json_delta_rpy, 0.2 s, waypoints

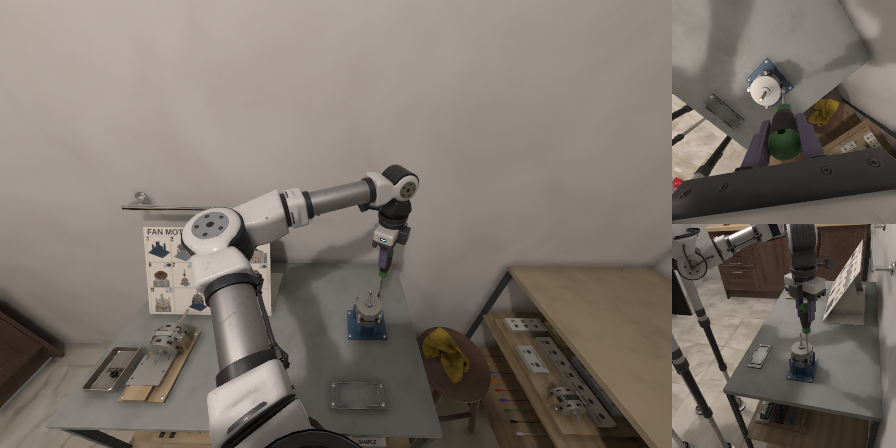R 652 -252 273, 0 0 -100, 72 -69 0, 31. Base. Camera 255 -20 706, 79 -19 -58, -23 -97 0

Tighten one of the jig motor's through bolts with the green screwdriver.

{"arm": {"position": {"x": 1.3, "y": 0.2, "z": 0.7}, "rotation": {"roll": 0.0, "pitch": 0.0, "yaw": 30.8}, "grip": 0.20}}
